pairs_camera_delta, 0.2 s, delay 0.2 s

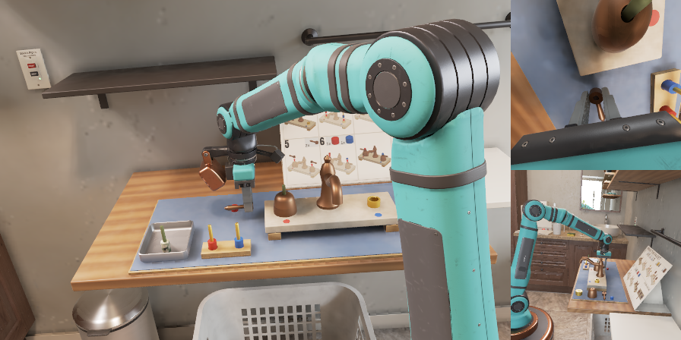R -17 84 1094, 9 90 43, -1 44 -90, 23. Camera 1364, -9 -90 -44

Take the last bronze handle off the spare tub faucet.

position x=+1 y=+24 z=+13 rotation rx=+0.2 ry=-0.2 rz=+0.2 grip=-23
